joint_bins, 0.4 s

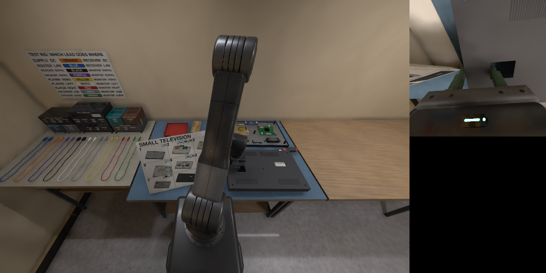R joints 18 41 120 2 19 -20, 338 -154 67, 0 2 -100, 1 -100 -2, 56. Torso joints 513. Base. Head 0 45. Camera -87 -1 757, 71 0 -71, 0 -100 0

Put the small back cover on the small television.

128 124 126 127 133 129 107 128 128 128 128 128 128
